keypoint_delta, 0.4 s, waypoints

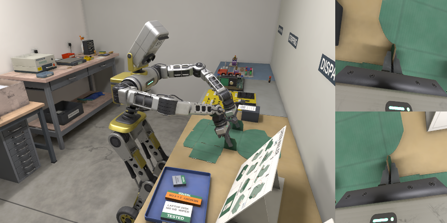R 329 681 1044, 42 89 -19, -42 1 -91, 2. L 429 682 1257, 42 88 -20, -42 0 -91, 2. Base. Camera 1538, -1 42 91, 100 2 0

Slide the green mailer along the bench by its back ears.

R528502459501498500507498507 L516500464505500509499500502 B500500500
